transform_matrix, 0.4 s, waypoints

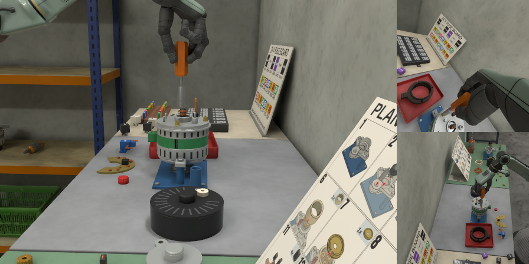R 622 -129 278, 0 0 -100, 100 -4 0, 19, tips 19 37 148, 30 76 150, 8 74 149, -13 52 68. Base. Camera 238 -950 323, 45 86 -25, 89 -46 2
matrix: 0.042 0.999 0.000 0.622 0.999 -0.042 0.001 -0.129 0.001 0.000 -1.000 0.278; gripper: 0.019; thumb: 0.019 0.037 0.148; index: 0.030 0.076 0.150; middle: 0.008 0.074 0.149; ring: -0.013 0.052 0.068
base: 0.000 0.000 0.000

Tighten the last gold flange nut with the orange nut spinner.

matrix: 0.039 0.999 0.000 0.622 0.999 -0.039 0.000 -0.128 0.000 0.000 -1.000 0.274; gripper: 0.004; thumb: 0.024 0.060 0.141; index: 0.028 0.062 0.145; middle: 0.007 0.065 0.145; ring: -0.013 0.051 0.068
